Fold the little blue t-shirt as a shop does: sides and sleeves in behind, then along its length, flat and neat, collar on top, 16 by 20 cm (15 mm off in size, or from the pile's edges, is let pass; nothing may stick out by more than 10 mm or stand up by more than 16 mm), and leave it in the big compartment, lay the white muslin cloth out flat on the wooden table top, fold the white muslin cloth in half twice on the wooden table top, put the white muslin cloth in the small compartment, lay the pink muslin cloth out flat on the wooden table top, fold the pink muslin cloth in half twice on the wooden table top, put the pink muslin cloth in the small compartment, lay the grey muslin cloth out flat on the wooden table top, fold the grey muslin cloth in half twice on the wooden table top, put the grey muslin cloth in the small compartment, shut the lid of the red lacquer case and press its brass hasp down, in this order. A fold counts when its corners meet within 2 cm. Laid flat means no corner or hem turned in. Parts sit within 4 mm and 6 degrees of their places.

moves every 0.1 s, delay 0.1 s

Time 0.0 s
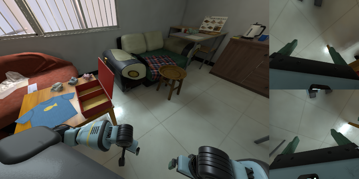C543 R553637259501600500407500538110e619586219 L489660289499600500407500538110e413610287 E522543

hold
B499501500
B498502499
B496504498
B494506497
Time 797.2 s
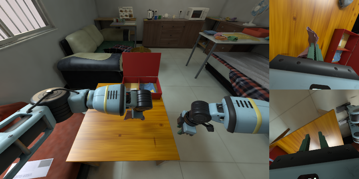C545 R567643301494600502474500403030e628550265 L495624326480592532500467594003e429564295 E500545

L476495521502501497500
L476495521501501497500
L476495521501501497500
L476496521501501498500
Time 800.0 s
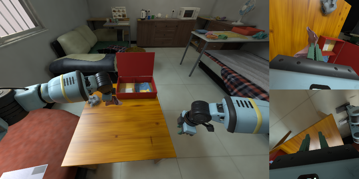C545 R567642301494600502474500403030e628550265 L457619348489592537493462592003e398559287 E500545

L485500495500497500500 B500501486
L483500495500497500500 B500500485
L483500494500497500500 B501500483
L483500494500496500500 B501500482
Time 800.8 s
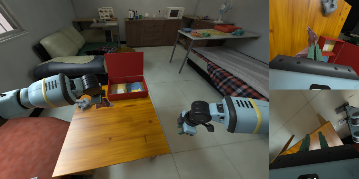C545 R567642301494600502474500403030e628550265 L441619343485592535484462591003e386558280 E500545

L479500491500496500500 B500500479
L479499490500496500500 B500501479
L478499489500496500500 B500501478
L477500489499495500500 B500500477
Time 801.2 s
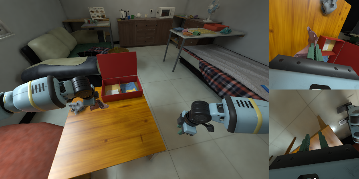C545 R567642301494600502474500403030e629550265 L432618338483592535478462590003e380557274 E500545

L477501488499495500500 B501500476
L478500488500495500500 B501500476
L477500488500495500500 B500500477
L477500487500495500500 B500500476
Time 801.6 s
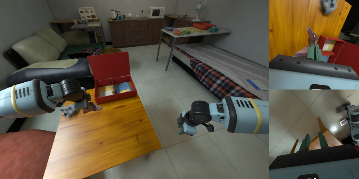C545 R567642301494600502474500403030e629550265 L422619333480592533471463588003e373557267 E500545

L478500485500495500500 B500501475
L478500485500495500500 B500501475
L477501485499495500500 B500500476
L478500485499495500500e488494482 B500500476
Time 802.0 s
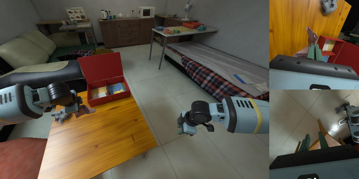C545 R567642301494600502474500403030e629550265 L412619326478592531464463586003e367556259 E500545

L479500485500495500500e488493481 B500500475
L479500484500496500500 B500500475
L479501483500496500500 B501500476
L480500484500495500500 B501501476
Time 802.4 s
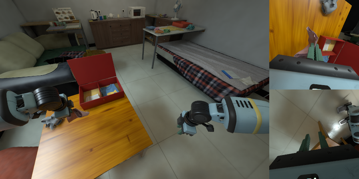C545 R567643301494600502474500403030e628550265 L402619319476592530459462583003e362554250 E500545

L480500484500495500500 B500501476
L480500483500495500500 B500500476
L481499482500495500500 B500500477
L482500483499496500500 B500500477
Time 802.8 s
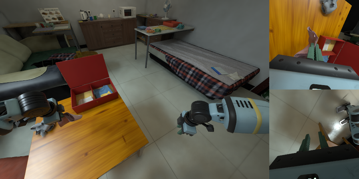C545 R567643301494600502474500403030e628550265 L393619312474592528452462579003e358552240 E500545

L482501483499496500500 B500500477
L483500483500495500500 B500500478
L484499484500495500500 B500500478
L485500484500496500500 B500500479
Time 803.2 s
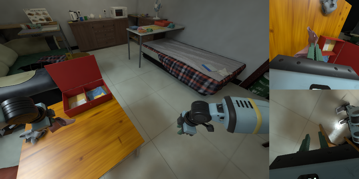C545 R567643301494600502474500403030e628550265 L386619305472592526447463576003e355550231 E500545

L486501484500496500500 B501501480
L486500483500496500500 B501501481
L486500484500497500500 B500500481
L488500485500497500500 B500500482
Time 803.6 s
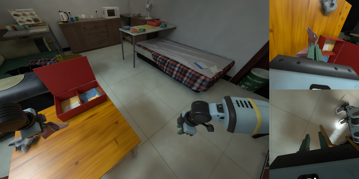C545 R567643301494600502474500403030e629550265 L380619297470592525443462573003e354547223 E500545

L489500485499496500500 B500500483
L489500486499496500500 B500500484
L490500487500497500500 B500500484
L491500488500498500500 B500500485
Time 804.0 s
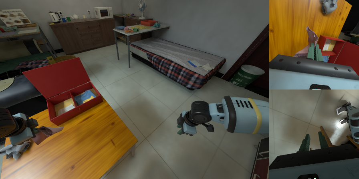C545 R567643301494600502474500403030e628550265 L375619291469592523439462570003e353545216 E500545

L492500489500498500500 B500500487
L492500489500497500500 B500500488
L493500490 B500500489
L494500491500498500500 B500501490
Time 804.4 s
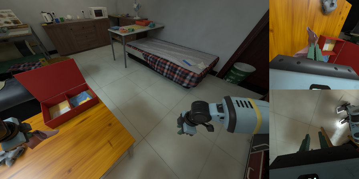C545 R567643301494600502474500403030e628550265 L371619287468592522437462568003e353543211 E500545

L495500492500498500500 B500501491
L495500493500498500500 B500500492
L496500494e500501492 B500500493
L497500495500499500500 B500500494
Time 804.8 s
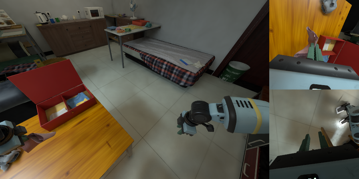C545 R567643301494600502474500403030e628550265 L369619283468592521435462566003e353542207 E500545

L497500496 B500500495
L498500497 B500500497
L499500498 B500500498
L499500499500499500500
